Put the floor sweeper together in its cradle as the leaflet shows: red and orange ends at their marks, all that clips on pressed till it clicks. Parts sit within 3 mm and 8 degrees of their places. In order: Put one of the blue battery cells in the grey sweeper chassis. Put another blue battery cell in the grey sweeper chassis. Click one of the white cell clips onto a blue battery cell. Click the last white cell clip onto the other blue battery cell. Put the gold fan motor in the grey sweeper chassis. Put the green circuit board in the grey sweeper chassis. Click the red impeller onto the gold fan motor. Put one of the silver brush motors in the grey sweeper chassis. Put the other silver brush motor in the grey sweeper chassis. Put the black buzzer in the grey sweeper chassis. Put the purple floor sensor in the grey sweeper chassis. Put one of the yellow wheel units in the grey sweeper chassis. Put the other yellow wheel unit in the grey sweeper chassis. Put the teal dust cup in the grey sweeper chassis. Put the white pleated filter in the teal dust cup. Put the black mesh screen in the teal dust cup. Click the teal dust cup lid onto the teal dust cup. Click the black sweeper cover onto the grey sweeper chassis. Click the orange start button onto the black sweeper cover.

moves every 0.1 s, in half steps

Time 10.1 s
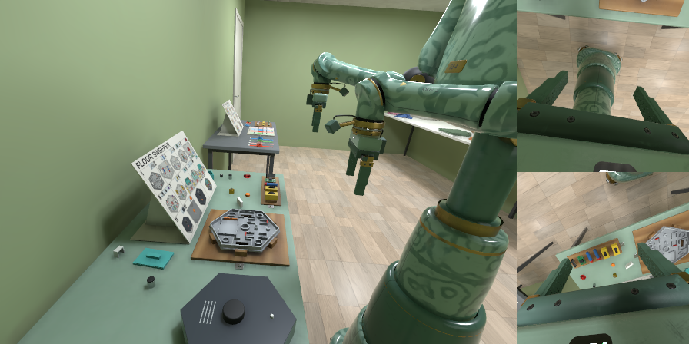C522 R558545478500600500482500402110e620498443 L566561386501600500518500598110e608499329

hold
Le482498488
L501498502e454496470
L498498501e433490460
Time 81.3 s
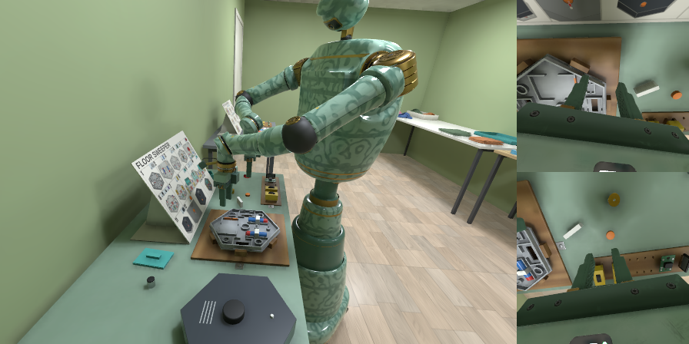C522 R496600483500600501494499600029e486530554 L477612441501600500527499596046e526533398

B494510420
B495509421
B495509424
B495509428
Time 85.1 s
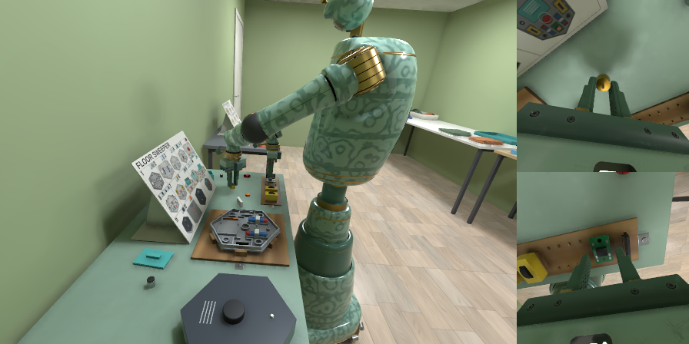C522 R522616525501600500502500600042e548535587 L478616487500600500572501570022e500537425

L521452422
L525466403
L528482393
L530492389e511480392
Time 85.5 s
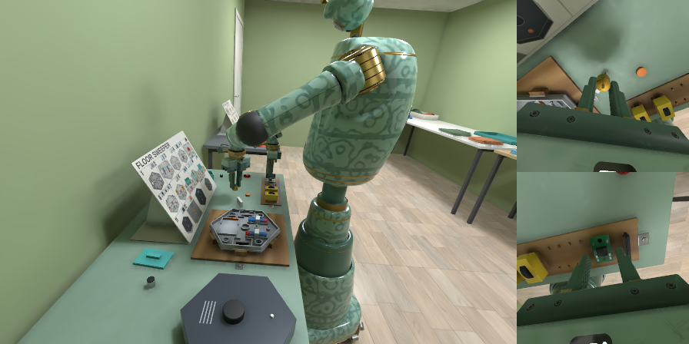C522 R522616525501600500502500600042e548535587 L484610466500600500572500570022e499532402

L532498391
L530500389
L530502389
L530502389
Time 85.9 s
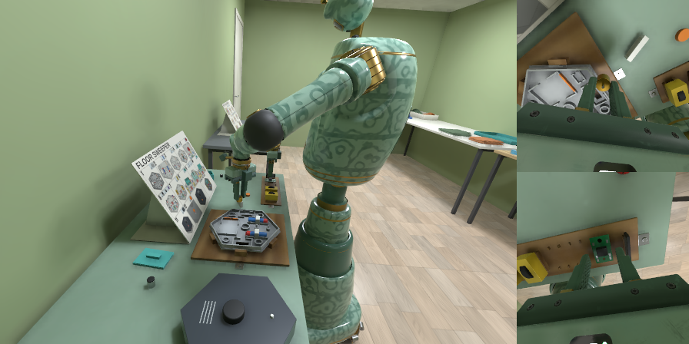C522 R522616525501600500502500600042e548535587 L490610442500600500572500570022e505528380

L532504391
L531508394
L524510405
L521514422
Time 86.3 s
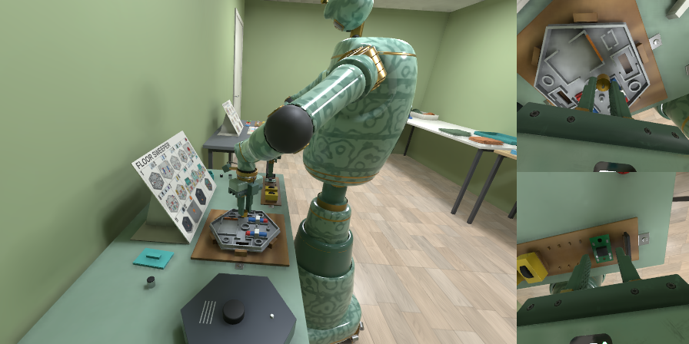C522 R522616525501600500502500600042e548535587 L496611423500600500572500570022e516523363

L515518447500502500500
L509518470
L504512488
hold
